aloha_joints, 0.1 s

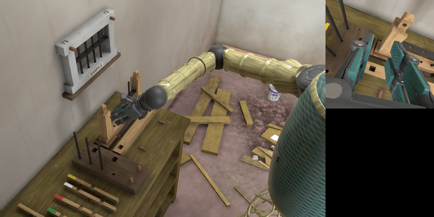R joints 61 48 113 119 30 89 75, 785 -198 263, 68 -15 -72, -21 -98 0, 30. Torso joints 784. Base. Camera 489 704 1214, 9 -72 -69, -98 -17 4
[1.059, 0.831, 1.971, 2.079, 0.528, 1.558, 1.308, 0.27, 0.784, 0.000, 0.000, 0.000]

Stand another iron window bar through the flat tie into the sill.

[1.066, 0.775, 1.944, 2.059, 0.526, 1.480, 1.238, 0.27, 0.784, 0.000, 0.000, 0.000]
